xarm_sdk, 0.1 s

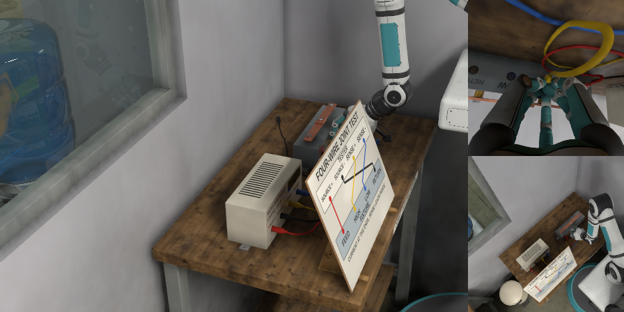R 495 -106 58, 68 0 -73, 49 74 46, 0, tips 0 -11 146, 15 3 147, 2 0 140, -5 8 145, -8 -3 145. Base. Camera -12 1611 1069, 38 -77 -51, -91 -42 -5
arm.set_servo_cartesian([494.7, -105.9, 57.5, 147.5, 30.2, 128.5])
arm.set_gripper_position(0)
arm.move_thumb(0.0, -11.4, 146.3)
arm.move_index(15.2, 2.7, 146.8)
arm.move_middle(2.3, -0.3, 140.4)
arm.move_ring(-5.2, 7.9, 145.2)
arm.move_little(-8.2, -3.5, 145.1)
base.move(0.0, 0.0, 0.0)

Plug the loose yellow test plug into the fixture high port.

arm.set_servo_cartesian([496.8, -105.8, 57.3, 147.3, 30.4, 128.4])
arm.move_thumb(0.0, -0.4, 139.3)
arm.move_index(-2.8, 4.7, 135.8)
arm.move_middle(-2.7, -3.3, 136.4)
arm.move_ring(2.8, -3.2, 136.2)
arm.move_little(4.8, 1.5, 136.1)
